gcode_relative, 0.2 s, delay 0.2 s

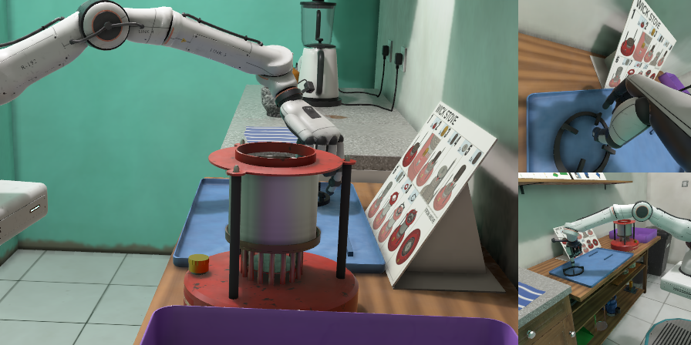R 772 338 55, -1 0 -100, 81 -58 -1, 33, tips 21 29 176, 22 104 178, 9 61 106, -14 57 94, -30 55 85. Camera 901 -1369 492, -15 96 -24, 99 16 3

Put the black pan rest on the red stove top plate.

G91 G1 X0.0 Y0.1 Z-3.9 A0.0 B0.0 C0.0 S32.7
